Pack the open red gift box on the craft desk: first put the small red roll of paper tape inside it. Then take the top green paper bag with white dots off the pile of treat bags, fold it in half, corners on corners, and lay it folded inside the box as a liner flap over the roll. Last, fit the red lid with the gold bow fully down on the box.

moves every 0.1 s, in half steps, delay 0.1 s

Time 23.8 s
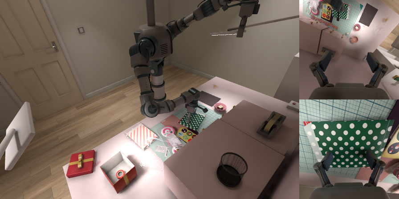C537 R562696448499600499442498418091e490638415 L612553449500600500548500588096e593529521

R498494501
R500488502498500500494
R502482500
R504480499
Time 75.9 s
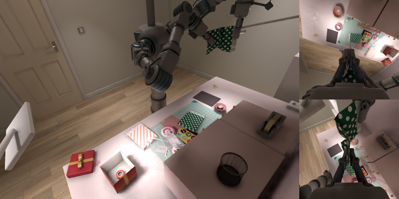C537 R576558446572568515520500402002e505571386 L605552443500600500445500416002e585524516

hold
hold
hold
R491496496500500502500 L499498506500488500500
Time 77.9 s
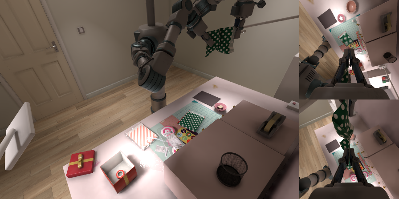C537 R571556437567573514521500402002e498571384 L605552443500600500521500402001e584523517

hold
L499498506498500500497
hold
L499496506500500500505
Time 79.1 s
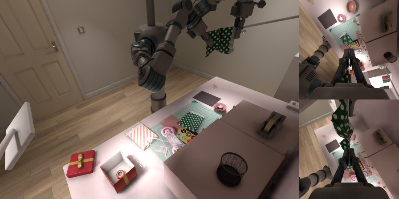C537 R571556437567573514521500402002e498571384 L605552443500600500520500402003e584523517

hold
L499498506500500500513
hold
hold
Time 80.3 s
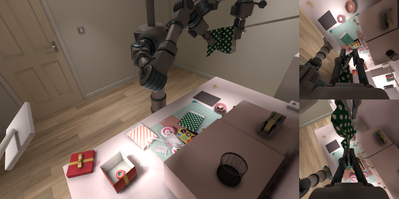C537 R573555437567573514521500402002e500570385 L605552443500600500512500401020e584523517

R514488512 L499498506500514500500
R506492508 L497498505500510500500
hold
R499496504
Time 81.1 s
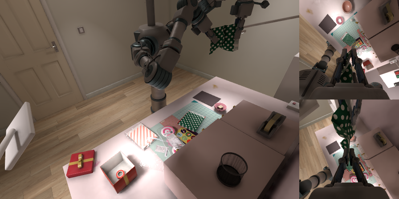C537 R577554439567573514521500402002e504569386 L605552443500600500499500400008e584523517

hold
L497498505499500498495
hold
hold
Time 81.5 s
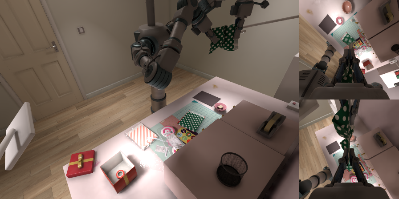C537 R576554439567573514521500402002e504569386 L605552443501600500499500400002e584523517

hold
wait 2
R499498504498500500495
hold
hold
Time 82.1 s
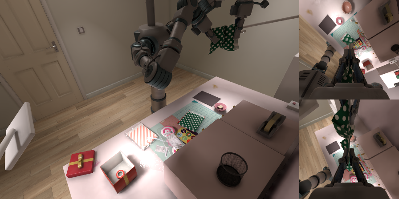C537 R577554439567573514521500402002e504569386 L605552443501600500499500400002e584523517

R499496504
hold
hold
R497496503 L499498506500498500500
R493496502 L499498506500494500500
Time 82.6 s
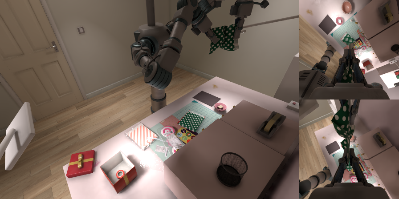C537 R577554439567573514521500402002e505568386 L605552443501600500499500400002e584523517

R490496500 L499498504500490500500
R488498499 L497498503500488500500
R486498499 L497498505500488500500
R486498499 L499498506500488500500
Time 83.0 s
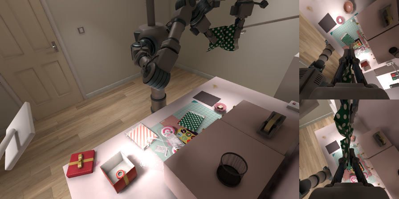C537 R575554438567572514521500402002e503569386 L605552443500600500507500400002e584523517

R488498499 L501496506500492500500
L501498506500496500500
hold
hold
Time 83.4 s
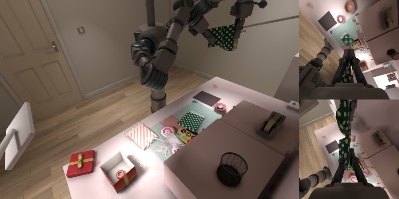C537 R573554437568572514520500402002e501569385 L604552443500600500512500401002e584523517

hold
R495496505 L499496506498496500500
R491496504 L499496506498492500500
R487496501 L501496506500490500500
R488498499 L501498506500490498500
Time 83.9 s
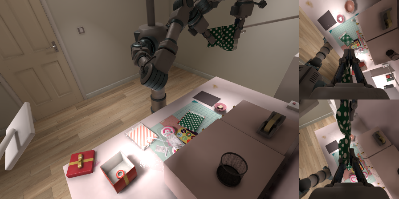C537 R572554437568572514520499402002e500569385 L604552443500600500514500401002e584523517

R488498499 L501498506500492498500
R489496502 L502496507500494498500
R491496502
hold
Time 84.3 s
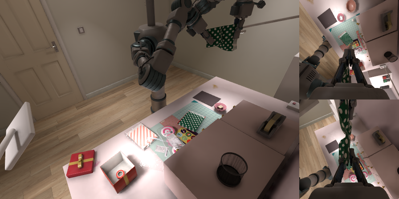C537 R571554436568572514520500402002e498569384 L604552443499600500520500402002e584523517

L504498507
hold
hold
R500498510 L502496507499506498500
R502498517 L502496507499516498500
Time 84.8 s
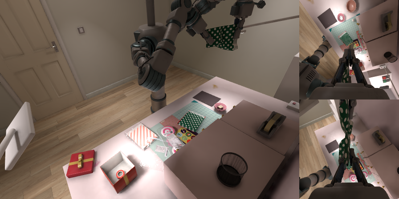C537 R571554436568572514520500402002e498569384 L604552443499600500520500402002e584523517

R501496523 L502498507500530498500
R497496528 L502498507500542500500
R498496534 L501498506498554500500
R501496539 L501496506499560498500
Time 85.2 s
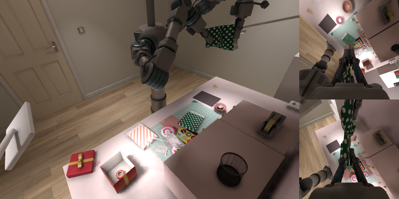C537 R571554441568572514520499402002e501568385 L605552443499600500495500400002e584523517

R506498543 L501496506500564498500
R511498542 L499498506500564500500
R512498536 L499498506500558500500
R511498529 L499498506500548500500
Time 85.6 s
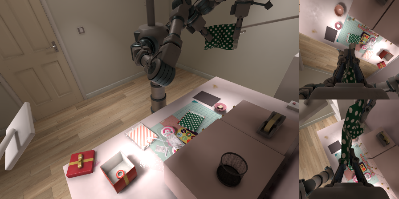C537 R573554448568573513520499402002e508566387 L605552443500600500451500413002e585524517

R507496522 L497498503498536500500
R505496515 L497498503498522500500
L497496505500510500500
hold
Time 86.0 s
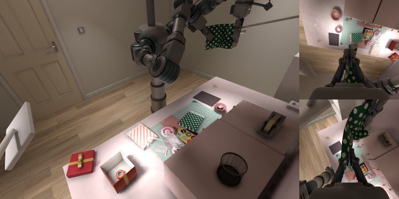C537 R575554452567573514520499402002e513564389 L605552443500600500432500426002e586525517

hold
hold
L499498506
R501498506 L499498506500504500500
R502498507 L499498506500510500500
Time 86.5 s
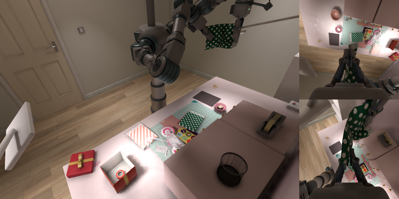C537 R575554452567573514520499402002e513564389 L605552443500600500432500427002e585525517

R506496510 L499498506500518500500
R509496514498500501500 L499498506500528500500
R513496515495500503500 L499498506500540500500
R519496517493500502500 L499498506500550500500e494504492
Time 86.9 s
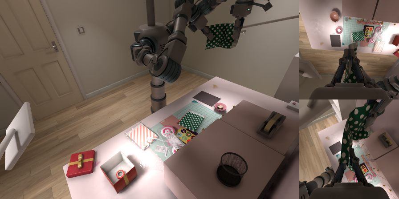C537 R576554453567573513520499402002e515563390 L605552443500600500423500436002e586525517

R523494516493500504500 L499498506500556500500
R523492514492500506500e514470512 L497496505500560500500
R524492510492502506500e508466510 L497498505500560500500
R525492506494502507500 L497498505500558500500
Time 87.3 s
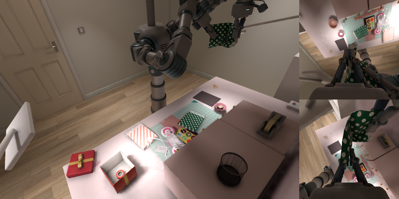C537 R581553455564576509520495402002e520559393 L605552443500600500404500472002e586525517

R522492503494500507500 L499498506500552500500
R520492501494500507500e508484508 L499498504500546500500
R515494499496500507500e499480504 L499498506500536500500
R508494500e494484501 L497498505500524500500
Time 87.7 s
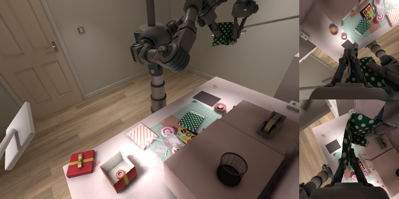C537 R586552456560580506520492402002e523554396 L605552443500600500401500511002e586526516

R504494501498500501500e494492499 L497496505500512500500
hold
hold
hold
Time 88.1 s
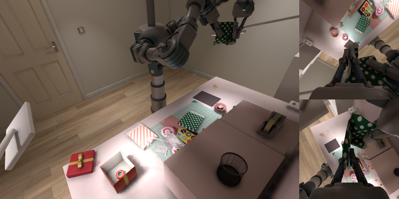C537 R588551455559581505520491403002e522551396 L605552443500600500403500523002e586526516

R499498504500500500515
hold
hold
L499498506
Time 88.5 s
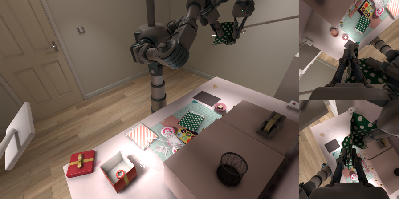C537 R588551455559581505520491402016e522551396 L605552443500600500403500522002e586526516

hold
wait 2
R499496504502498492500
R501496502504496484500 L499498506500496500500
R502498500505494479500 L497498505500494500500
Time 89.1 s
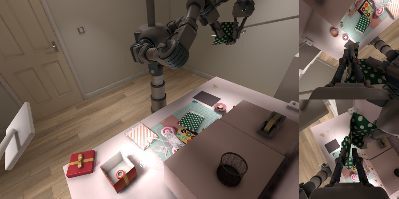C537 R588551455560580505521491403017e521552395 L605552443500600500403500522002e586526516

R504500501508492473500 L497498503500492500500
R506500501509492469500 L497498503498490500500
R506498501510490467500 L497498505498490500500
R506498501510490465500 L498498508500490500500
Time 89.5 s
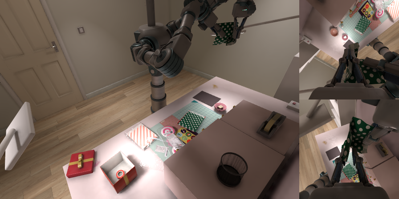C537 R589552454574566513524492403017e515559391 L605552443500600500401500516002e586526516

R507500504512490466500 L499498506500490500500
R507500504512490466500 L499498506500490500500
R508500502513490464500 L499498506500490500500
R507500504513490464500 L499498506500490500500
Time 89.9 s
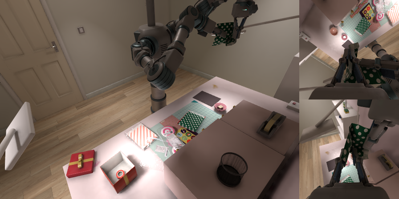C537 R591552454586544524529494405017e507571387 L605552443500600500400501509002e586526516

R507500504512490468500 L497498505500490500500
R507498504513492472500 L497498505500490500500
R507498504512494474500 L499498506500492500500
R507500506510494476500 L499498506500492500500
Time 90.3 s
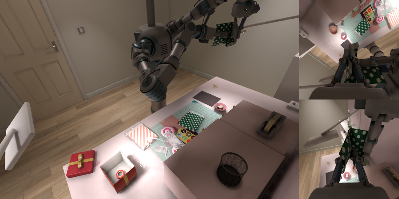C537 R593553454592520533534495406017e499583385 L605552443500600500400500501002e586526516

R504498507507494481500 L499498506500494500500
R501498504505498489500
hold
R499498504500500500500
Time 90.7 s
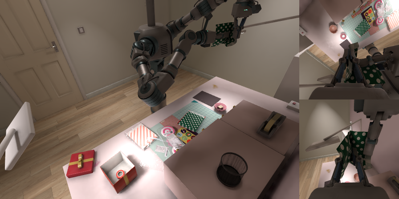C537 R594553454593505537537496407017e496590386 L605552443500600500400500497002e586526516

hold
hold
R501502504
R501506504
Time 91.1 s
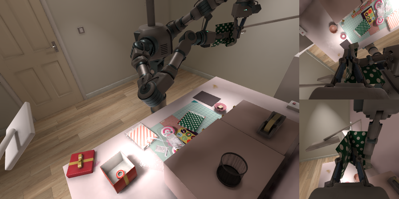C537 R594553454593505537537496407017e495591386 L605552443500600500400500497002e586526516

R501510504
R499514504
R499516504
R501518504
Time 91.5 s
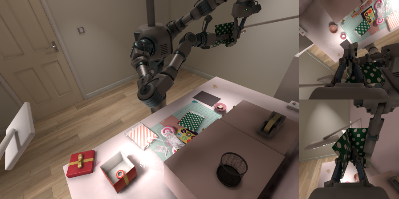C537 R595556454593505537537496407017e495592386 L605552443500600500400500497002e586526516

R501516504
R499514504
R499512504
R499510504
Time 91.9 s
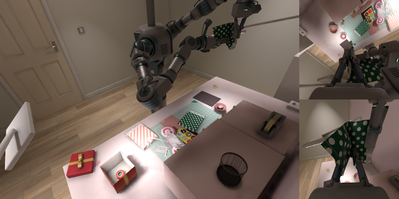C537 R595560454593505537537496407017e493595387 L605552443500600500400500497002e586526516

hold
hold
hold
hold
R499498504500500500492
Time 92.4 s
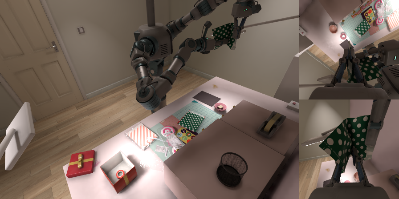C537 R595561454593505537537496407017e493596387 L605552443500600500400500497002e586526516

R499498504500500500492
R499496504500500500492
R499496506500500500495
hold
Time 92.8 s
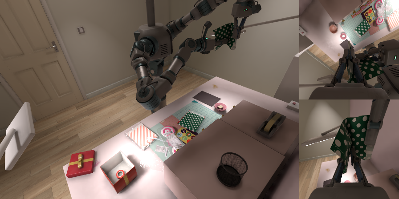C537 R595561454593505536537496407006e492596387 L605552443501600500400501497002e586526516

hold
hold
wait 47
R491496502497500505500 L497498505500486500500
R481494502495500511500 L497498505500472500500
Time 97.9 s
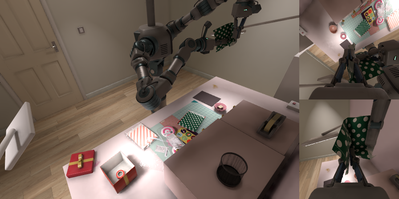C537 R595561454593505537537496407002e493596387 L605552443501600500400501497002e586526516

R473494500495500513500 L497496505500464500500
R471494499493500513500 L499496506498458500500
R470494497493500513500 L499498506498452500500
R471496493495500513500 L499498506500448500500
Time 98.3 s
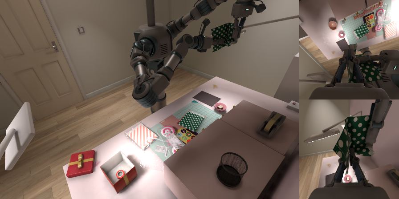C537 R590561453592515536537496407002e489589385 L605552443501600500404501472002e586525517

R470494489495500513500 L499498506500444500500
R468494486495502513500 L499498506500440500500
R469494482497502514500 L499496506500436500500
R472494479497500514500 L499496506500436500500
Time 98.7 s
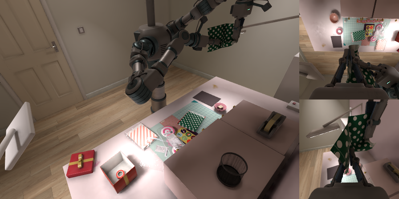C537 R583560450591525534537496407002e483583383 L605552443500600500424500435002e585525517

R475494476495500513500 L499498506500436500500
R480496473497500512500 L499498504500436500500
R486498474 L499498504498436500500e489496493
R490498473 L501498506498438500500
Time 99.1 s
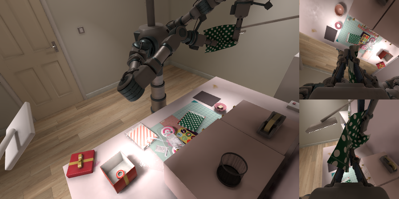C537 R578560444588534533537497407002e475578383 L604552443500600500462500407002e585524516

R494496474501500502500 L502496507500440500500
R497496477 L502496507500444498500
R501498478502500500500 L502498507500450498500
R501498480 L502498507500454498500
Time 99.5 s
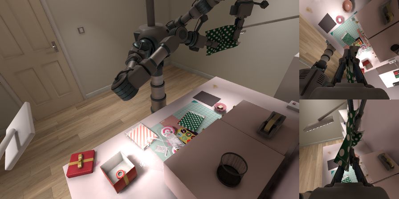C537 R577559438587535534537498407002e470577384 L604552443500600500506500400002e583523517

R502498482502500500500 L502498507500460498500
R501498486 L502496507500468498500
R499498494 L502496507500482498500
hold
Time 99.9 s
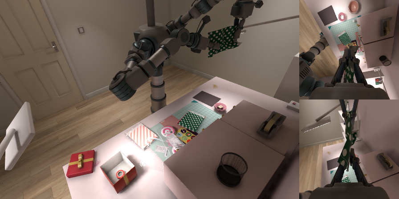C537 R578560433587534535537500407002e467578384 L604552443500600500534500406002e583523517

L502498509
hold
hold
R500498502500500500534
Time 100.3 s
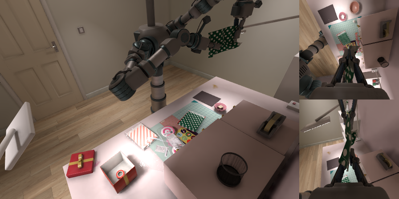C537 R578560433587534535537500407002e467578384 L604552443500600500537500407002e583522517

hold
hold
R499496506 L499498506500500500500
L499498506
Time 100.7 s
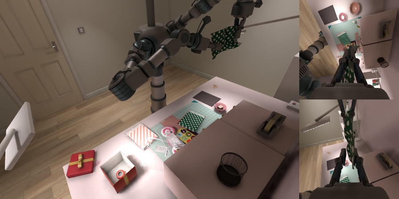C537 R578560432587534535537500407027e467578384 L605552443500600500537500407002e583522517

hold
hold
hold
R503498505
R506502508502500492500 L497498505498502500500
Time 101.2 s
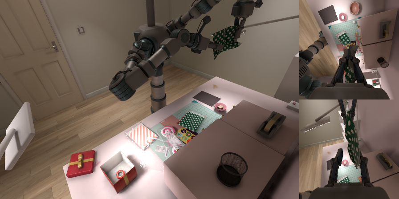C537 R578560433587534535537500407036e467578384 L605552443500600500537500407002e583523517

R510506509506500485500 L499498506498506500500
R514510512507500479500 L499498506500510500500
R518512512508500475500 L499498506500510500500
R520514513510500474500 L497498505500510500500
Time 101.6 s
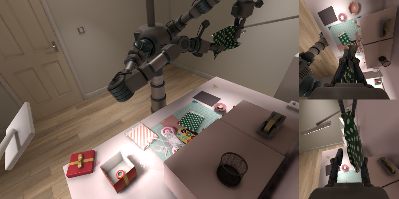C537 R581562434591522536537499407036e465580384 L605552443500600500532500405002e583522517

R520514513510500474500e495520505 L499498506500512500500
R515510514508500475500 L499498506500510500500
R511508513507500481500 L499498506500508500500
R506504510504500491500
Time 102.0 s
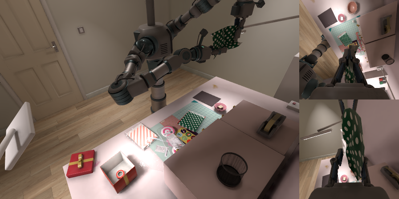C537 R585565435593502537537499407036e464584385 L605552443500600500525500403002e584522517

R503498505501500496500
hold
hold
R501498502502502499500 L497496505498492500500
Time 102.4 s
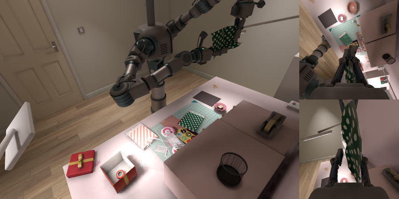C537 R586566436593499537537499407036e465587386 L605552443500600500524500403002e584522517

R506496499503502495500 L499496506498484500500
R511496496504502493500 L499498506500478500500
R515496495504504493500 L499498506500474500500
R514498495504504493500 L499498504500476500500
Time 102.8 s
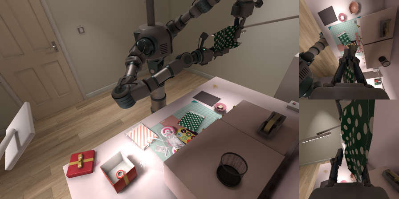C537 R588565434593495535536500407036e466590386 L605552443500600500536500407002e584522517

R509496496502504492486 L499498506500480500500
R504496501501502496500
R501496506500500500490
R498496510500500500490
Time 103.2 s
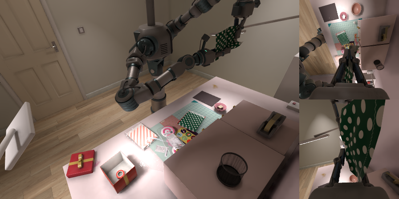C537 R590565433594491534534500406022e469596387 L605552443500600500546500411002e583522517

R497496512500500500490
R497496512500500500490
R496496509500500500493
R496498507500500500493
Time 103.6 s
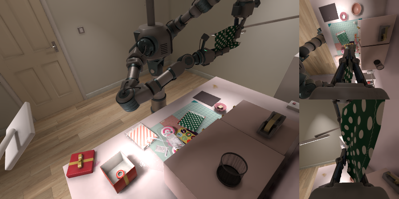C537 R590565434594491533534501406012e470596387 L605552443500600500546500411002e583521517

hold
R499498504500500500495 L499498504500498500500
hold
R499496504 L499498506
